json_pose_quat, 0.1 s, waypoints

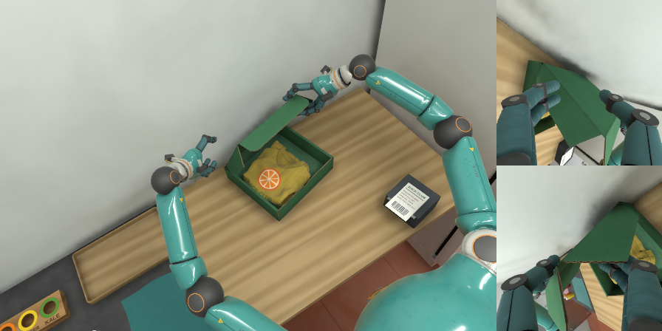R 740 -158 268, 48 66 -58, -32 -49 -82, 58, tips 0 -38 146, 12 37 147, -12 37 147. L 749 148 264, 45 -68 -58, 28 -51 81, 58, tips 0 39 145, 12 -37 147, -12 -36 147. Base. Camera 53 297 1189, 52 -19 -83, -53 -83 -15
{"right": {"position": [0.740, -0.158, 0.268], "rotation": [0.434, -0.849, 0.263, -0.151], "gripper": 0.058, "thumb": [0.000, -0.038, 0.146], "index": [0.012, 0.037, 0.147], "middle": [-0.012, 0.037, 0.147]}, "left": {"position": [0.749, 0.148, 0.264], "rotation": [0.436, 0.857, 0.235, 0.143], "gripper": 0.058, "thumb": [0.000, 0.039, 0.145], "index": [0.012, -0.037, 0.147], "middle": [-0.012, -0.036, 0.147]}, "base": [0.000, 0.000, 0.000]}

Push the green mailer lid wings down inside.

{"right": {"position": [0.737, -0.159, 0.274], "gripper": 0.057}, "left": {"position": [0.748, 0.146, 0.264], "rotation": [0.433, 0.857, 0.241, 0.144], "gripper": 0.059}}
